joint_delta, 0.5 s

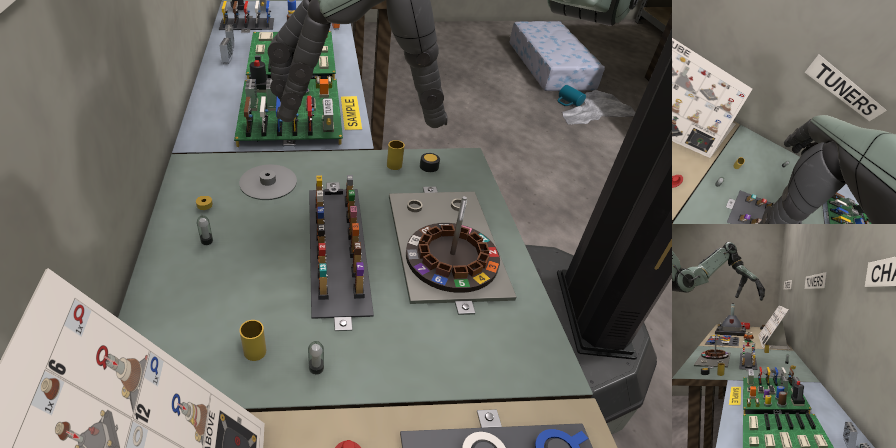R joints -61 40 89 -33 -106 45, 483 527 328, 0 0 -100, 100 0 0, 115, tips 19 -13 148, 27 125 149, 5 126 150, -16 126 145. Torso joints 728. Camera 454 967 572, 9 -74 -66, -99 -12 1

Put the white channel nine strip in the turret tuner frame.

R500500499500500500469i492500499m502429455r502427465
